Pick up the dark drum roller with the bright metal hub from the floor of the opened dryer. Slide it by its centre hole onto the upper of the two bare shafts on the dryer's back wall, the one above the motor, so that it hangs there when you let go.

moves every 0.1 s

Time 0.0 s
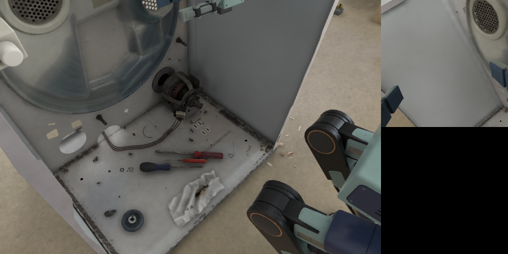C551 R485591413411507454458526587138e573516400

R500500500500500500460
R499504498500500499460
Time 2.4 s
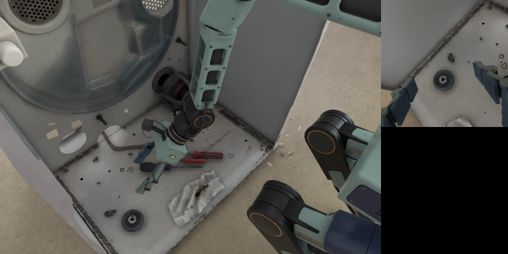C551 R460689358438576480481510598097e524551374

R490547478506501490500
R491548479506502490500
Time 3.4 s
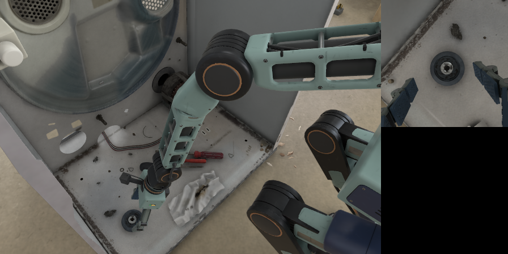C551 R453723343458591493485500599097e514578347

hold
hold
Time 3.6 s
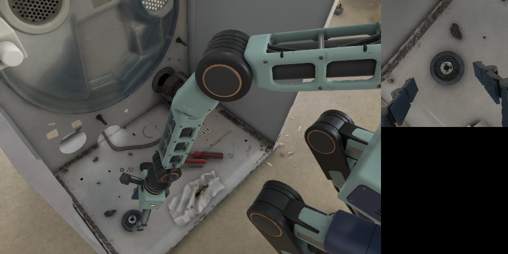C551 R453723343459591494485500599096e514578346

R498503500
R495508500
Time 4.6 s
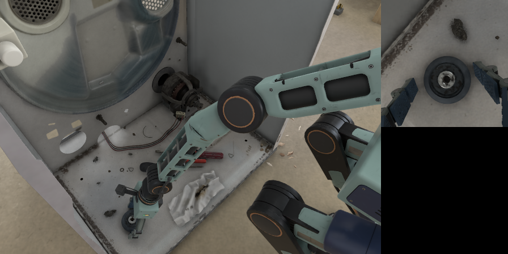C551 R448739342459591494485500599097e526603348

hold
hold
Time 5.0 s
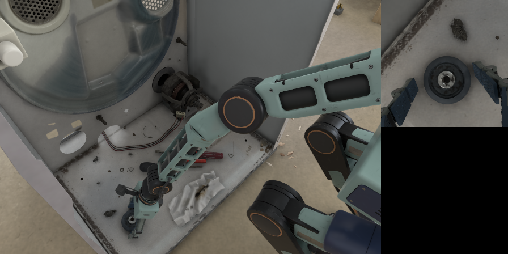C551 R448740342459591494485500599092e526604348

R500500500500500500460
R500499500500500500460
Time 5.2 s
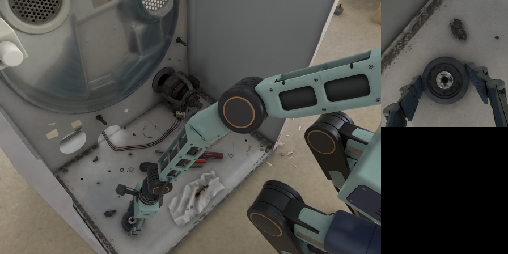C551 R448739343459591494485500599075e526603348

R500500500500500500460
R500500500500500500490
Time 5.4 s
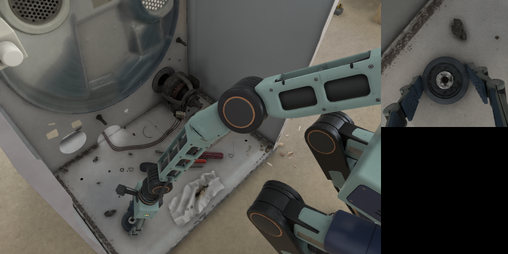C551 R448739343459591494485500599075e526603348

R500500500500500500490
R500497500500498500490
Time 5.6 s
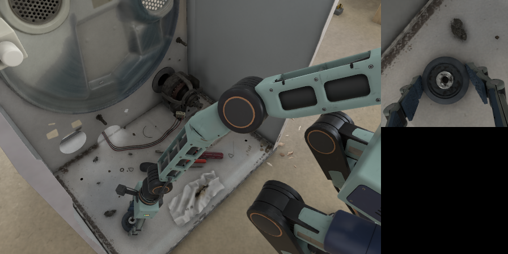C551 R448739342459591494485500599074e526603348

R500493500501496499500
R500486501502492498500
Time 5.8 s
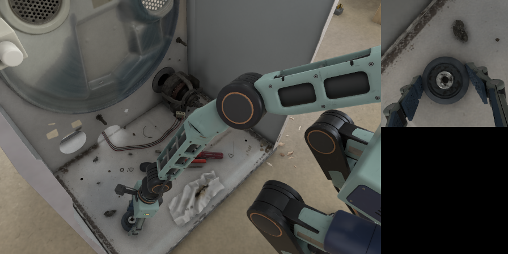C551 R448737342460591493481499598074e525602349

R501479503504488497500
R503473505505485496500
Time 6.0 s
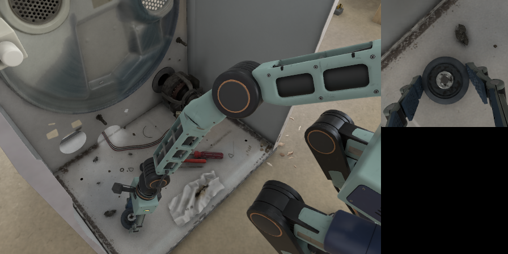C551 R448733343462592493471496596074e523596351

R505471507506483496500
R506472509506482496500
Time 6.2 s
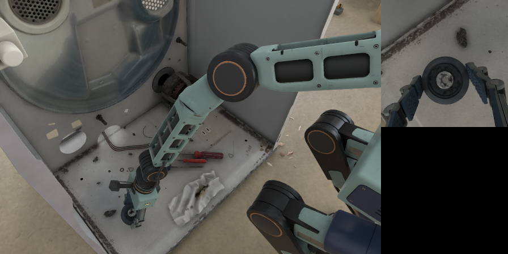C551 R449728345465593492462493592074e520589355

R507473512506482496500
R509474513507483496500
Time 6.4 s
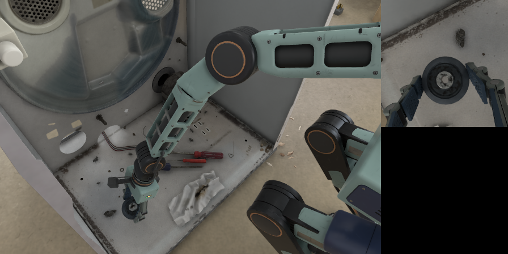C551 R451721348469595493447489584074e520582359

R510475516508483497500
R510477518508483497500
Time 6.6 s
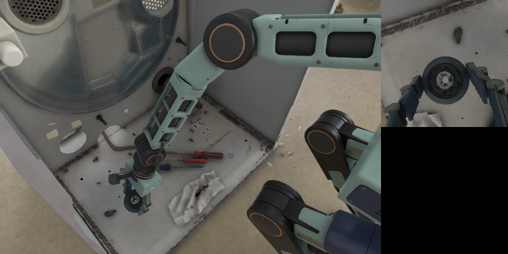C551 R453716350471596495439486578074e519575361

R511478520508484497500
R513479522509484497500
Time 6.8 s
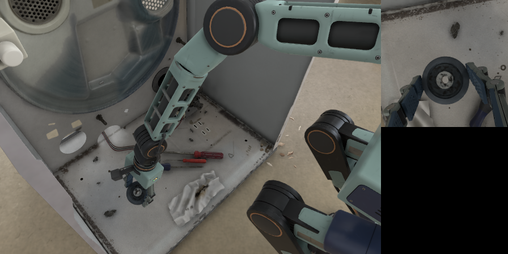C551 R455712355474596497429483569074e518569363

R513480523509484497500
R513482524510484496500
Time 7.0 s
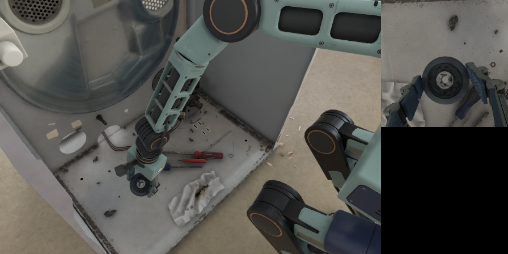C551 R458706361476597502420479556074e518564364

R514482526510484496500
R515483527510484496500e498478499
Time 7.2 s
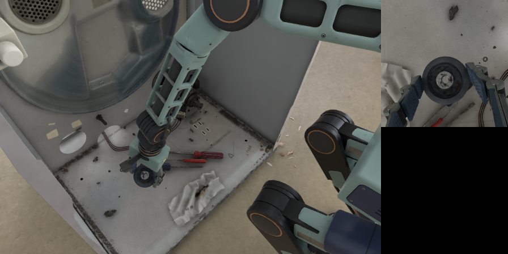C551 R461703365478597506414478547074e518559365

R515484528510485496500
R515485529511485496500
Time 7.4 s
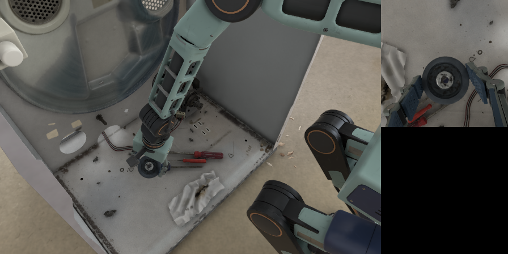C551 R465699373480597512408477531074e518554364

R516485531511485495500
R516486531511486495500
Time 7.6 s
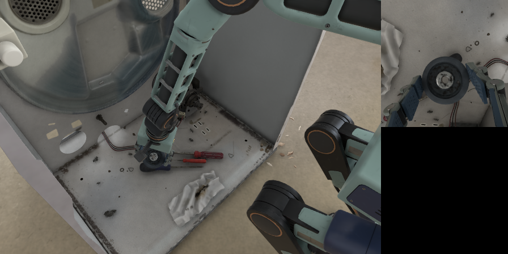C551 R468696380482597518404478519074e517550363

R516487532511486495500
R516487533512486495500e494487484
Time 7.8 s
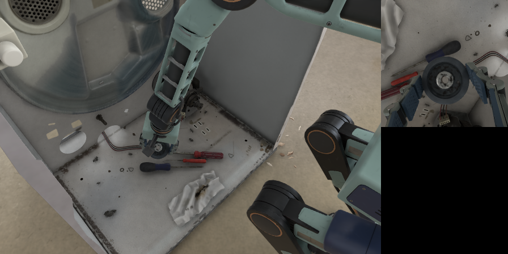C551 R472693387483595524402481507074e517546361

R517488535512486495500e493490481
R518489535512486494500e496493488
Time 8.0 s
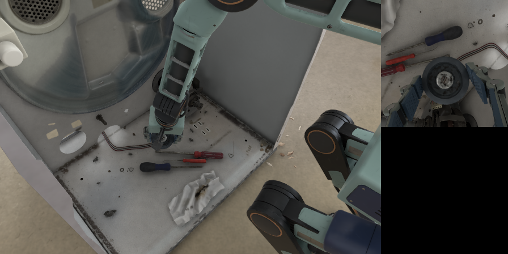C551 R475691394483594531401484494074e515544357

R518489536512487493500e502495503
R517489537512487494500
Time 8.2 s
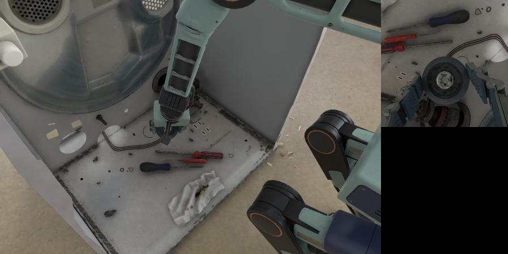C551 R478689400484592536402489486074e516543358

R518490538512487494500
R517491538512487493500
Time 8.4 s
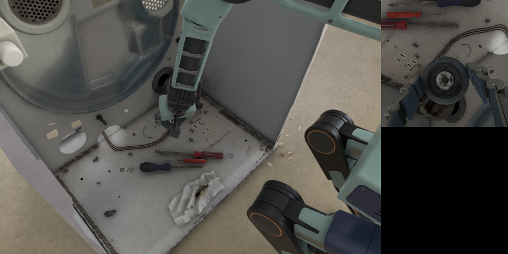C551 R483686410484589544404496473074e517542360

R517491539512487493500
R518492540513487493500
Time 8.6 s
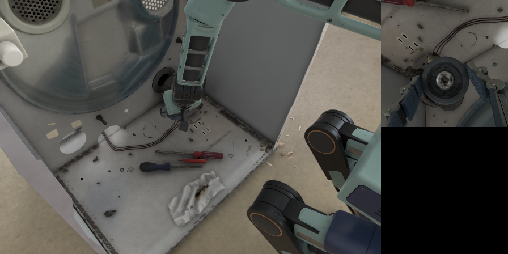C551 R487684419485585550407504464074e517542361

R517493541513487493500
R516493541513488492500
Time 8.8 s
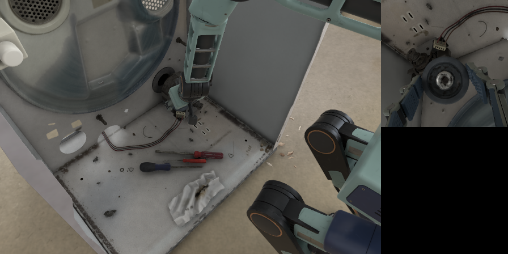C551 R490683428484581557411513456074e518543364

R516493542513488492500
R515493541513489493500
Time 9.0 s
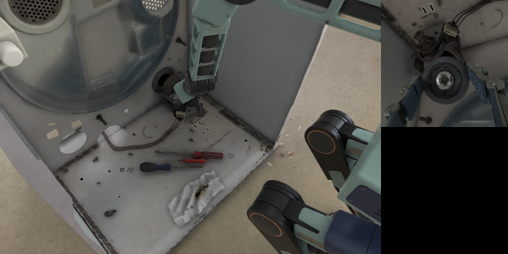C551 R493682435484577562415521451074e519546365

R514494541513489493500
R513494541514489493500
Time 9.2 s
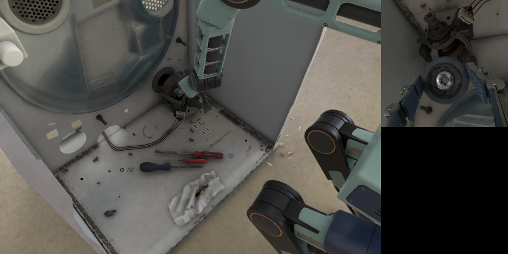C551 R496680446482570569422532446074e520548367

R513496541514489493500e505519510
R510496540514489493500e505521511
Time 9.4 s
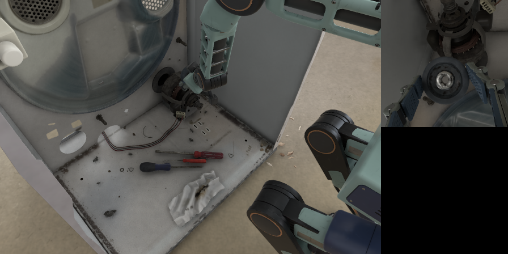C551 R499679455479564574429542444074e521553370

R509496539514489493500
R507497536515490493500
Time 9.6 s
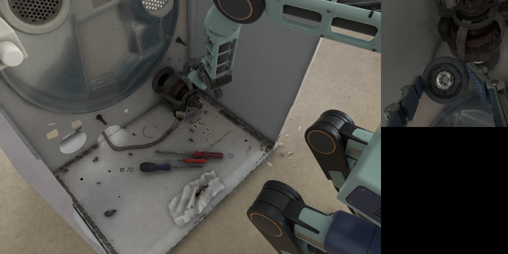C551 R501678463476557579436552443074e522558372

R505497535515490493500
R504498533515490493500
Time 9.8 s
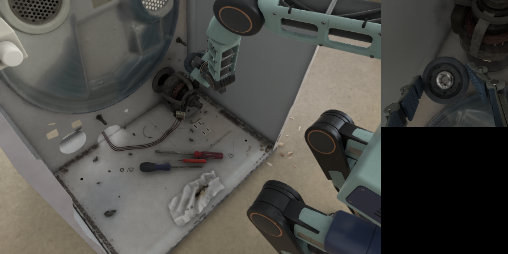C551 R501678471473549583443562445074e523564372

R502498531516491494500
R499498526515492495500
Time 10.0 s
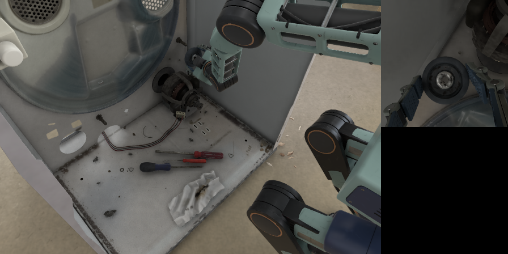C551 R501678477469540586450570449074e524571373

R498499522514493496500
R497499517512494497500
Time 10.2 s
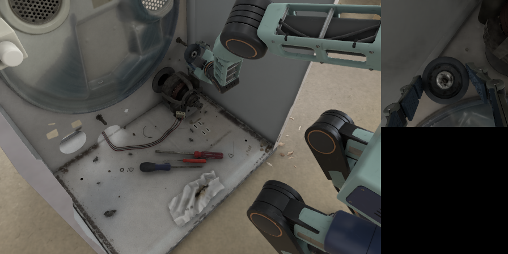C551 R501677482466533588454576454074e527579373

R497499511510495497500
R497499508507497498500
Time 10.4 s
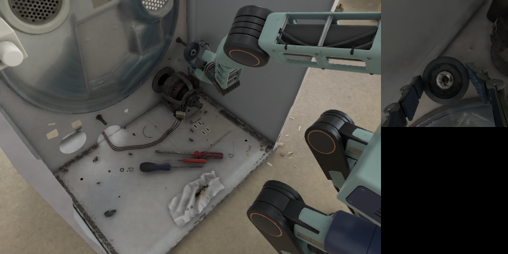C551 R500677483464528589457579457074e528584373

R498500505505498499500
R500499503
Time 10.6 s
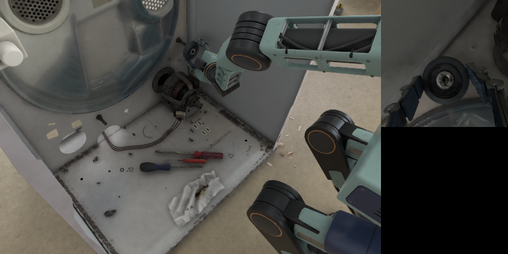C551 R500677485463525589458581460074e530587374

hold
R500500500500500500500
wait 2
